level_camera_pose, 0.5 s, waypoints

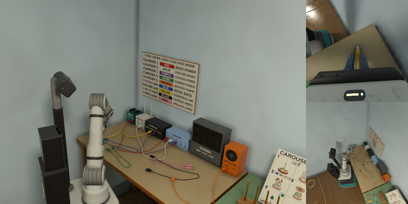R -402 933 1692, -45 89 -2, -31 -14 94, 17. Base. Camera 970, 1 36 93, 100 -3 0
R399733673455589498469486594017 B500500500

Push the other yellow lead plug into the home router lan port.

R399736670450586512469470590017
